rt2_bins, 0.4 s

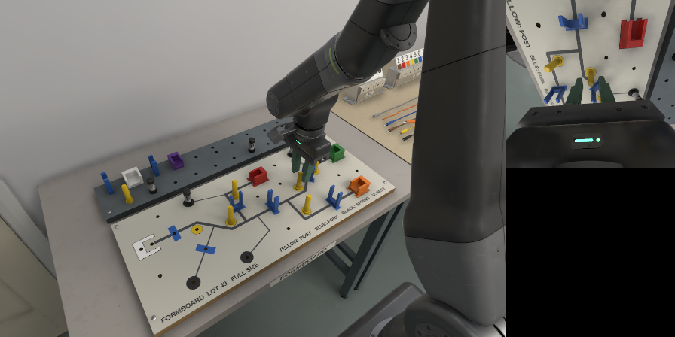R 487 -105 57, 0 0 -100, 100 0 0, 30. Base. Camera 100 306 591, 60 -41 -69, -55 -83 2

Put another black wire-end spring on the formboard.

0 163 132 169 128 128 128 175 128 128 128
